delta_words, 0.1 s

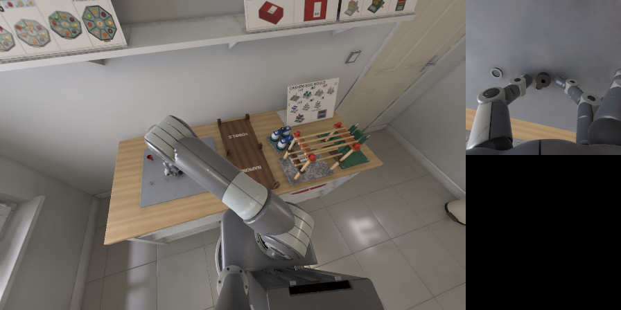R -338 887 449, 0 100 0, 85 0 53, 42, tips 0 -33 176, 30 125 157, 0 32 178, -30 125 157. Base. Head -5 57. Camera 922, 0 84 54, 100 0 0

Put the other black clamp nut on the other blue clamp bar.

R right 0 close 12t500505500i500500500m500495500r500500500 B500500500 E500500
